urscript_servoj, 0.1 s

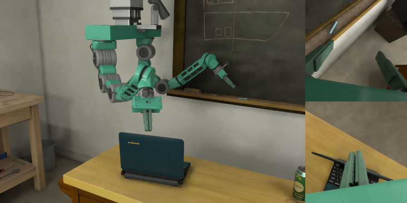R joints 36 36 34 49 140 98 -23, 579 -717 233, 37 -49 -79, -73 -68 9, 2. L joints 15 -5 51 83 136 105 -21, 574 434 214, 59 35 -72, 50 -86 0, 104. Torso joints 564. Base. Camera 1112 -1634 634, -47 84 -26, 87 49 1
servoj([0.6363, 0.6344, 0.5900, 0.8469, 2.4348, 1.7179, -0.4051]) # right
rq_move(249) # right
servoj([0.2588, -0.0810, 0.8929, 1.4438, 2.3757, 1.8336, -0.3718]) # left
rq_move(0) # left
set_torso([0.564])
set_base([0.000, 0.000, 0.0000])

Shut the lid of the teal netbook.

servoj([0.6594, 0.6784, 0.5150, 0.8110, 2.4878, 1.6234, -0.2618]) # right
rq_move(240) # right
servoj([0.2590, -0.0810, 0.8931, 1.4436, 2.3748, 1.8342, -0.3724]) # left
